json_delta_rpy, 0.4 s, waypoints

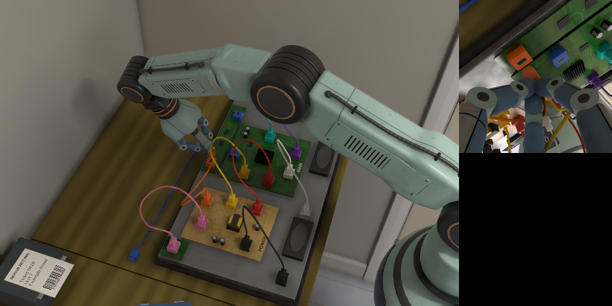R 532 -175 922, -48 -20 -85, -74 -42 52, 0, tips 0 -8 147, 6 4 148, -7 2 147. Base. Camera 212 622 1907, 20 -61 -76, -95 -32 0

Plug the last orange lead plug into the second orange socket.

{"arm": {"position": {"x": 0.2, "y": -0.3, "z": -11.0}, "rotation": {"roll": 0.2, "pitch": -0.4, "yaw": -0.9}, "thumb": {"thumb_x": 0.0, "thumb_y": 6.5, "thumb_z": -3.5}, "index": {"index_x": -8.1, "index_y": -5.0, "index_z": -5.3}, "middle": {"middle_x": 9.1, "middle_y": -2.7, "middle_z": -4.5}}, "base": {"forward": 0.1, "left": -0.2, "turn_left": 0.0}}
